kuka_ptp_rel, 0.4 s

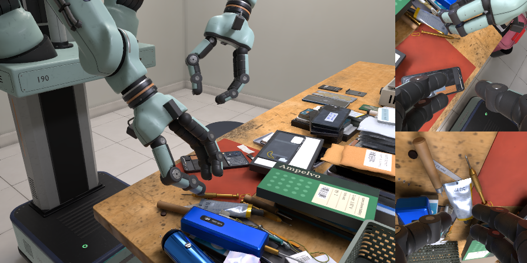R joints 5 51 -1 99 -26 -5 -80, 758 -179 73, 55 26 -79, -19 97 18, 25, tips 0 -24 176, 15 23 178, -15 23 178. L joints 5 51 25 88 -27 48 55, 650 -20 181, 1 -51 -86, -69 -63 36, 36, tips 0 30 176, 15 -28 178, -15 -29 178. Torso joints 518. Camera 1080 -588 399, -58 70 -41, 77 64 1

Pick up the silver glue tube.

R: PTP_REL {A1 0.26, A2 3.22, A3 -0.05, A4 -2.75, A5 0.39, A6 -1.03, A7 0.36}
R: GRIP(25.7)
L: PTP_REL {A1 14.03, A2 2.68, A3 17.03, A4 1.78, A5 -4.75, A6 1.59, A7 -33.11}
L: GRIP(36.1)
